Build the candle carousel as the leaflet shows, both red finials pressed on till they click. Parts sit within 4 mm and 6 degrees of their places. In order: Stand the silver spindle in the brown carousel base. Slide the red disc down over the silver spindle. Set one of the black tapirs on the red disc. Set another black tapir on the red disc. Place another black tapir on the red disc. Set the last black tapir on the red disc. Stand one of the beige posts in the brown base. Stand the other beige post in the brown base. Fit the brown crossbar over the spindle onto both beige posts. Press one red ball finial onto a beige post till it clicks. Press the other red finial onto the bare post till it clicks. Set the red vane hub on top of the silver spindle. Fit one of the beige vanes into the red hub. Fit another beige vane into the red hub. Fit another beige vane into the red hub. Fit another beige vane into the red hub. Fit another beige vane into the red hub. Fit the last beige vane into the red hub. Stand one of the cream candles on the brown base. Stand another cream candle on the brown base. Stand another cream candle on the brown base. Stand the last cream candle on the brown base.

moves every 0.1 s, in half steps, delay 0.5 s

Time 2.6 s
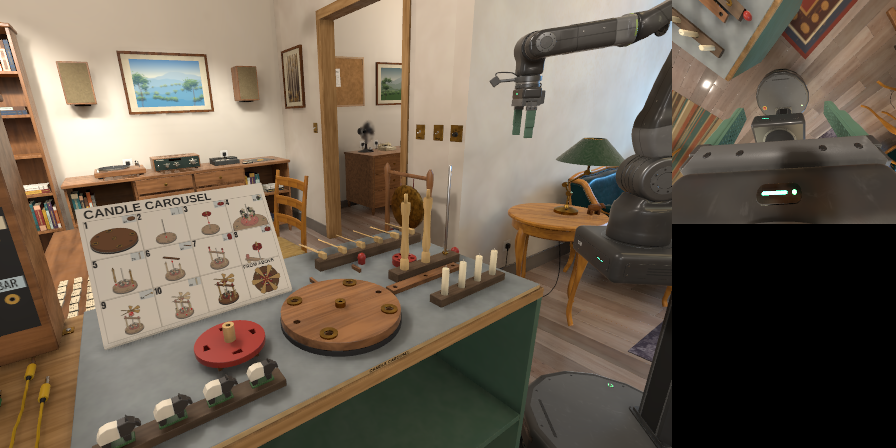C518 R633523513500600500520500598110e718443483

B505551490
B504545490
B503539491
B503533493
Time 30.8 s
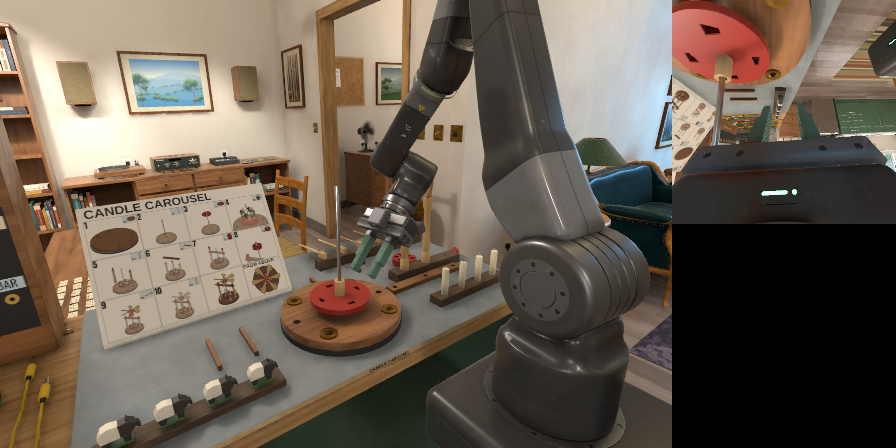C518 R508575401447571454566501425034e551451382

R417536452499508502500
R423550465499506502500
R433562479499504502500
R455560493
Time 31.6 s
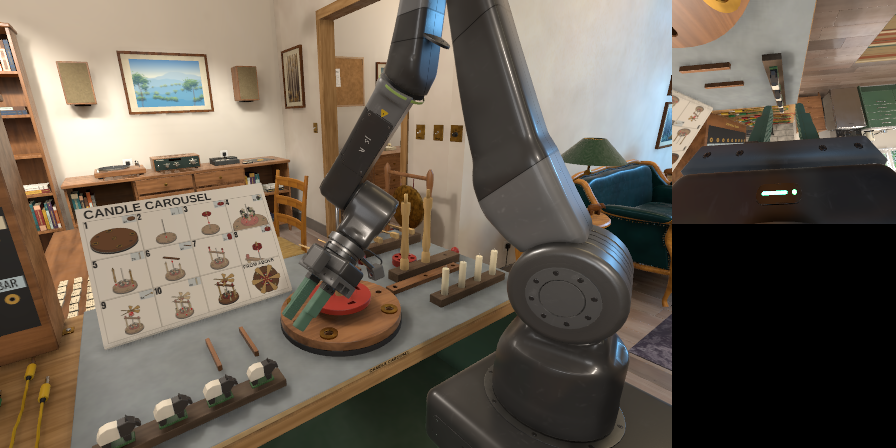C518 R476585375439569460554500416031e529456379

hold
hold
hold
R502498501
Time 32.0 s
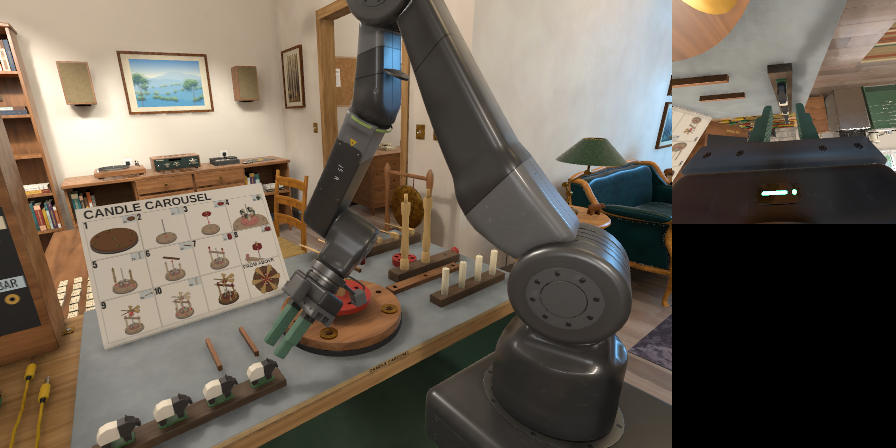C518 R471595375439568460554500416031e521462384

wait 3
R489512491502502501500
R480526483
R474532481
R476530482
R481522485
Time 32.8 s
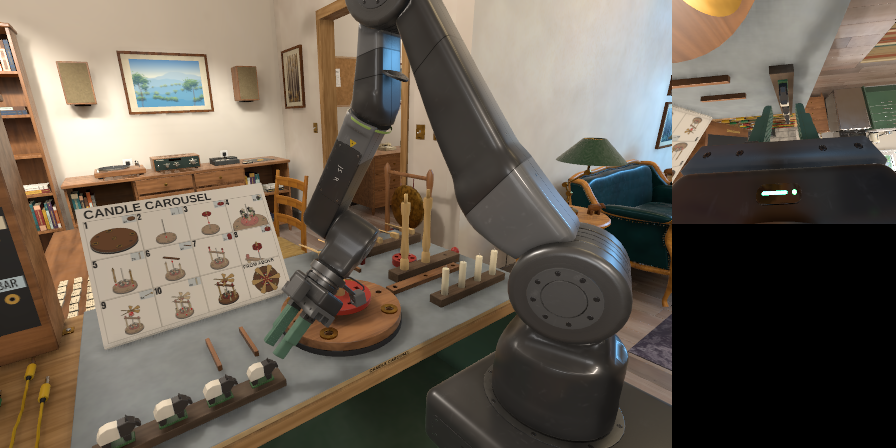C518 R471594375439568460554500416031e522462384

R488514490
R496506495
R501500498
hold
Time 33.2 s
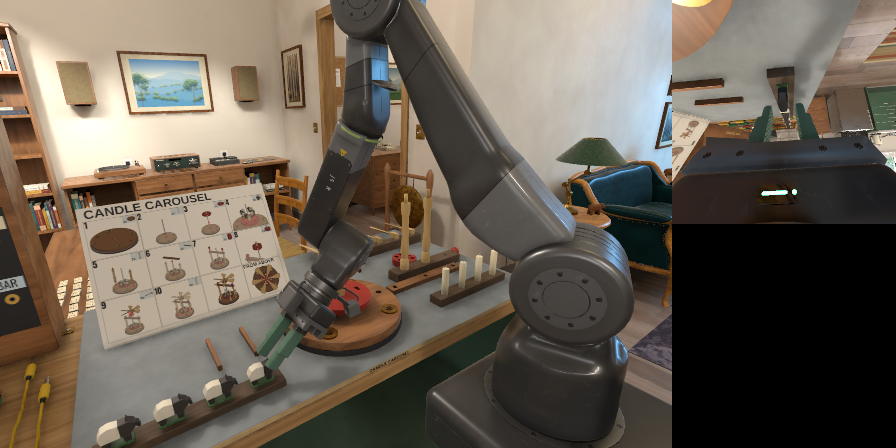C518 R466600372438568461553500415031e514467385

R503498499499500502469
hold
R503500499500500500500
hold
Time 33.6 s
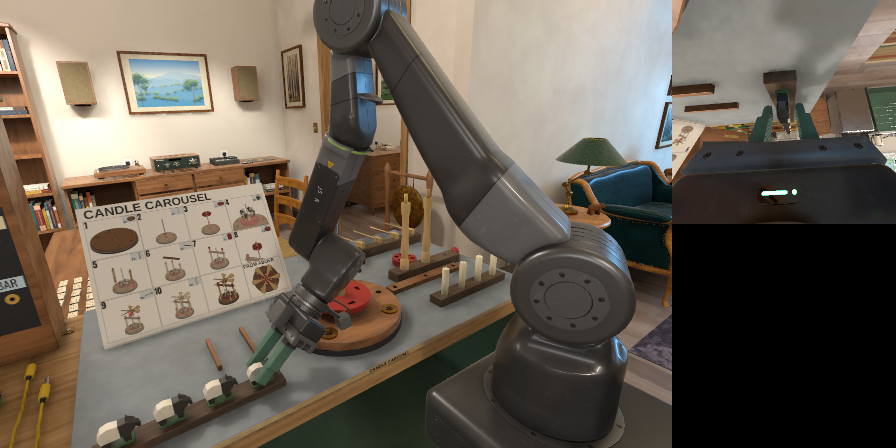C518 R463603370438568461553501415031e511469385

hold
hold
R501492498
R501480498
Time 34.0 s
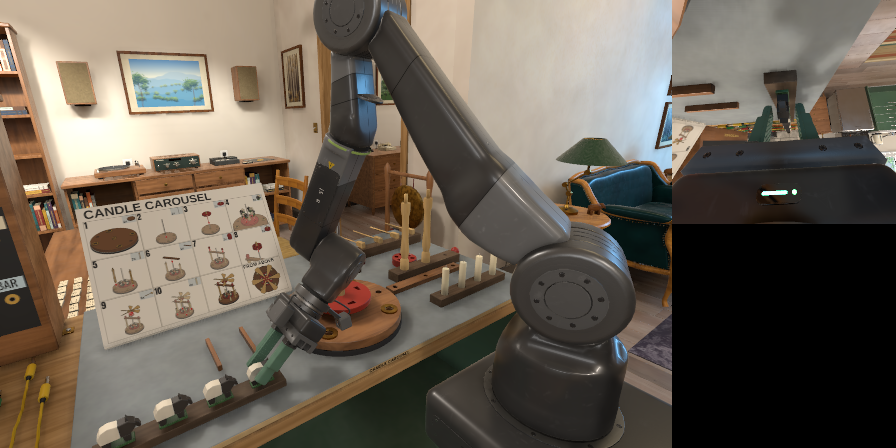C518 R463603370438568461553500415025e511469386

R507468500
R515460498
R538456500
R568452508
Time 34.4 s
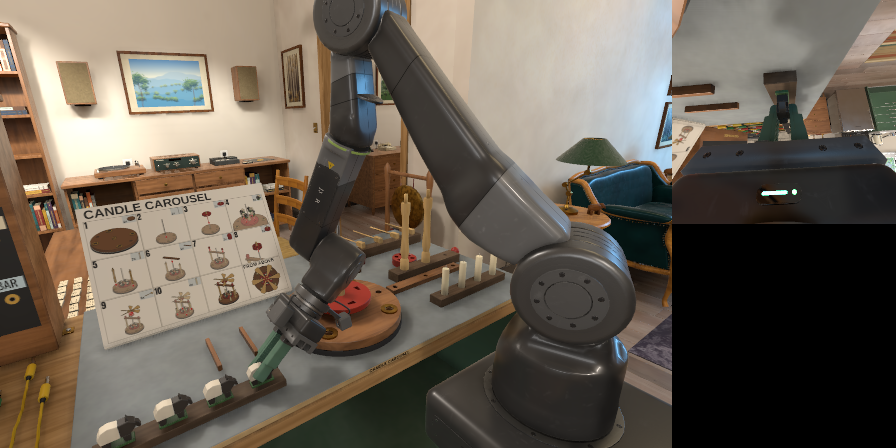C518 R463602370438568461553500415013e511469385

R589454521
R593462536
R591474551
R588484563
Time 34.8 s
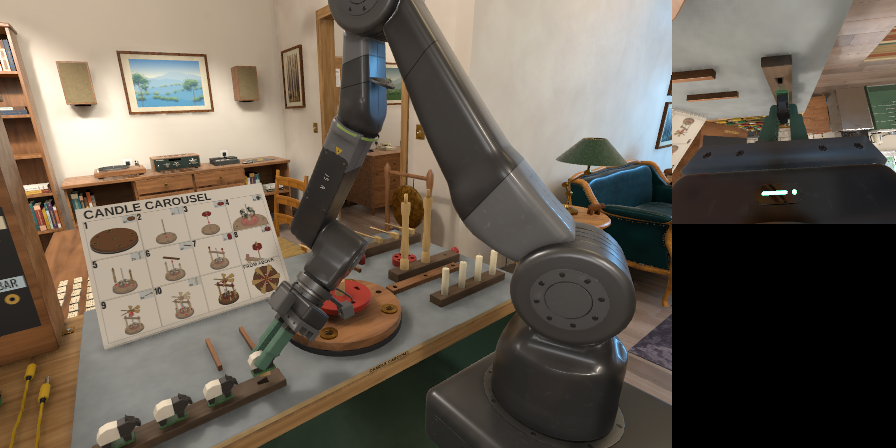C518 R467595370438568461553501415013e519462381

R578490575
R567494585
R552500594
R535504602
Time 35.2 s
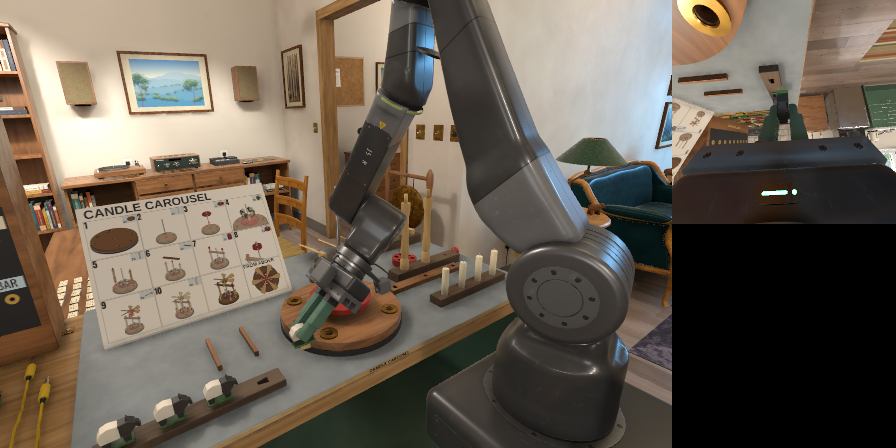C518 R487586378437568461553501415013e536455382

R515506595
R501506574
R494506546
hold
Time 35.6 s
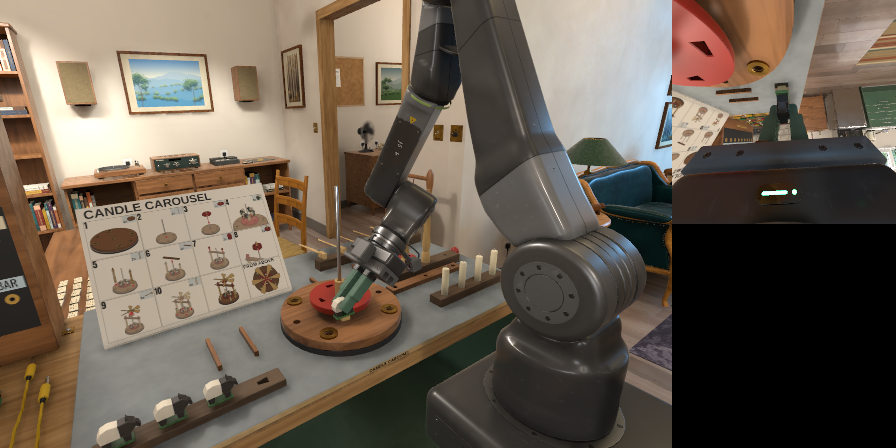C518 R501585396437568461553500415013e546455391

R499500502
hold
hold
hold
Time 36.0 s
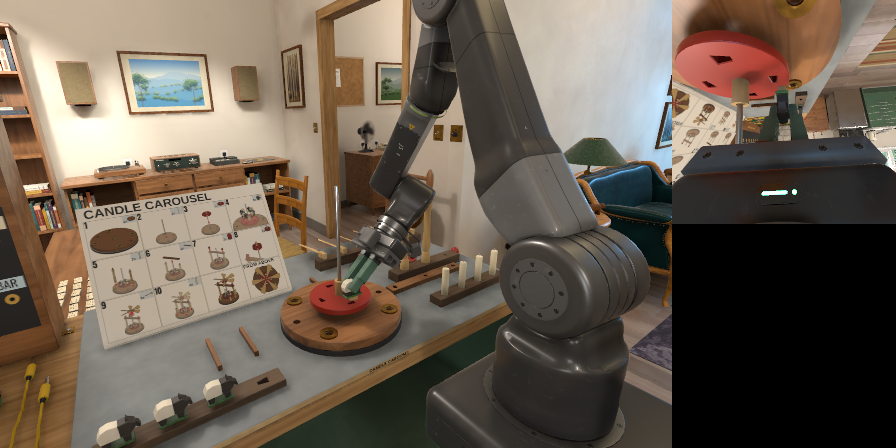C518 R503586412438568461554500416013e547459399

hold
R499500497
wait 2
R501498498
hold
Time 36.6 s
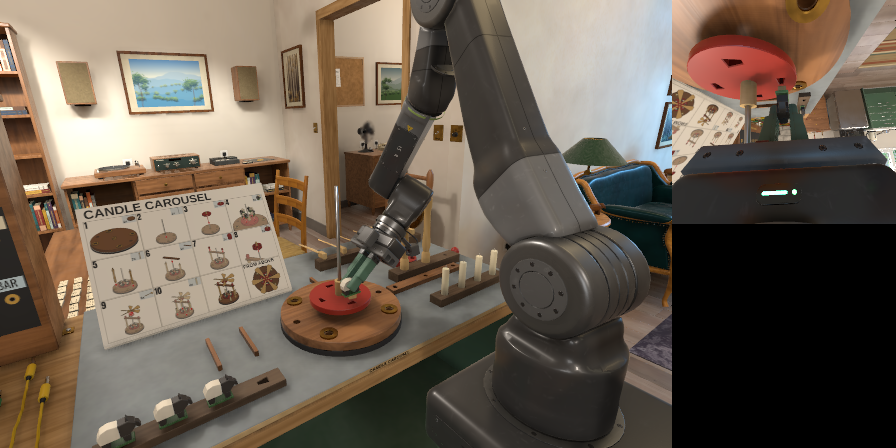C518 R503586413438568461553500415013e546459399

R501500498
R501504498
R500510500500502500500
R500514500
R501514498
R501516498500498500500
R503516499500496500500
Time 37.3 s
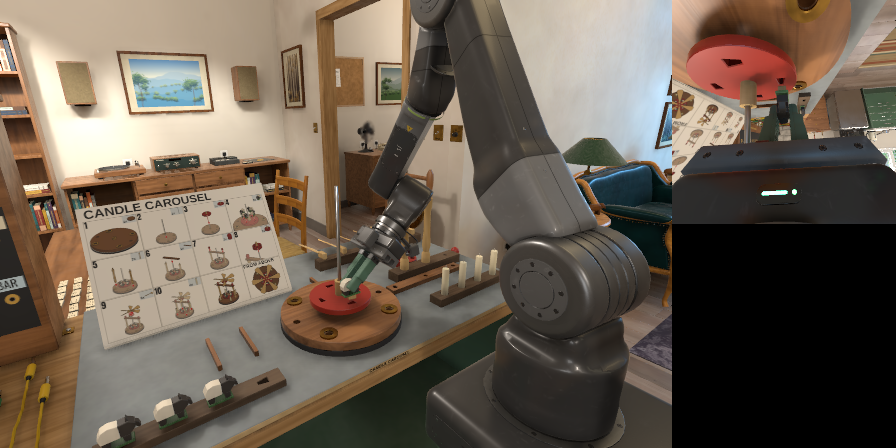C518 R503587413438568461553500415013e546460400

R503510499
hold
hold
hold
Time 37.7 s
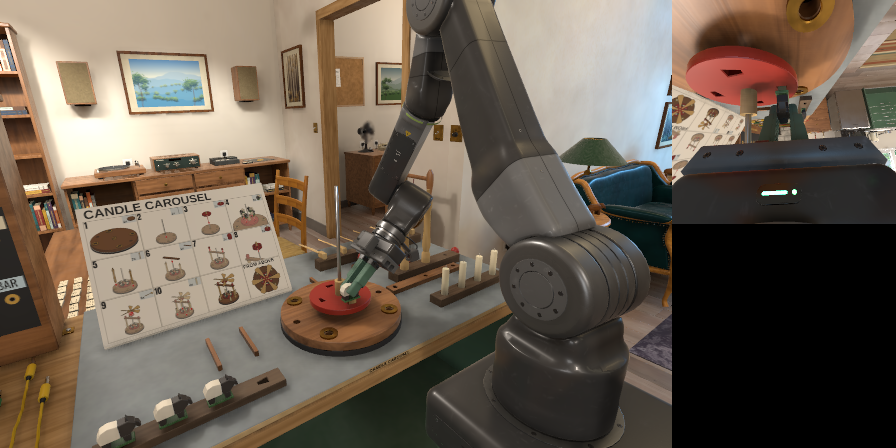C518 R503590413438568461553500415013e545462403

hold
R501500498500500500512
hold
hold
hold
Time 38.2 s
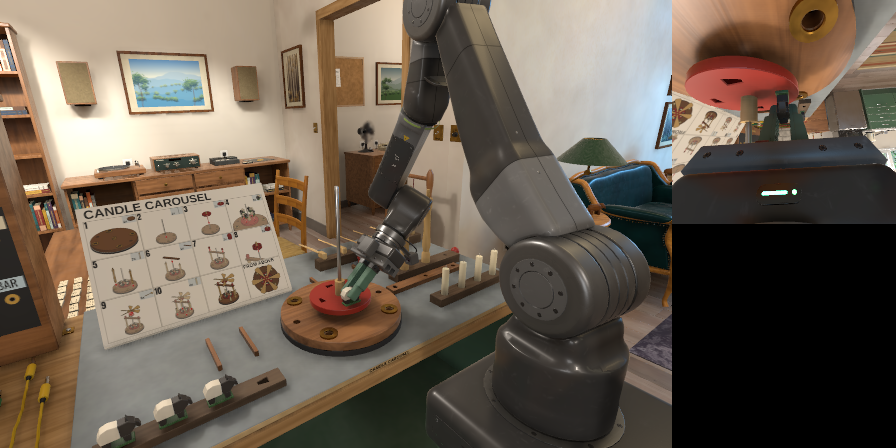C518 R503591413438568460554500416013e544463404

hold
R513486506
R528468515
R536452514500496500500
